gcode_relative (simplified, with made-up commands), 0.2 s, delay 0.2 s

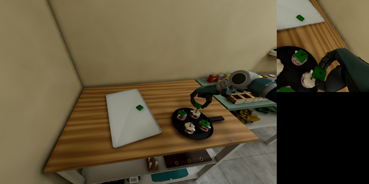R 459 -453 967, -2 0 -100, 90 44 -2, 34, tips 15 23 124, 24 71 125, 6 71 125, -10 41 58, -22 41 52. Base. Head -14 37. Camera 136 -27 1373, 77 -19 -61, -25 -97 0

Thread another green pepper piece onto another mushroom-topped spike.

G91 G1 X-1.1 Y-2.5 Z-9.2 A0.0 B0.0 C0.0 S18.7
